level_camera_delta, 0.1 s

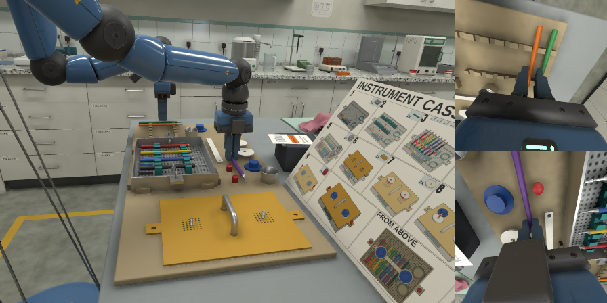R 29 328 779, 0 100 0, -97 0 -25, 9. L -209 298 1024, 0 100 0, -23 0 97, 17. Base. Camera 355, 2 38 93, 100 -6 0

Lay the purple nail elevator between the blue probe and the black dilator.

R497484498500497500491 L500500500 B500500500
